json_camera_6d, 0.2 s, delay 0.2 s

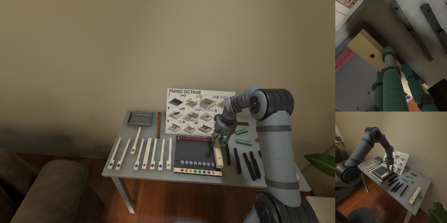R 290 191 875, 0 74 67, 100 6 -7, 42. Base. Camera 799, 0 -75 -67
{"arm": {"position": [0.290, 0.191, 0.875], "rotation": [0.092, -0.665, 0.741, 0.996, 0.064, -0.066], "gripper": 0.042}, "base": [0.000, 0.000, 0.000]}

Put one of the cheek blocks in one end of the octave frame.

{"arm": {"position": [0.290, 0.198, 0.880], "rotation": [0.093, -0.665, 0.742, 0.996, 0.064, -0.067], "gripper": 0.033}, "base": [0.000, 0.000, 0.000]}
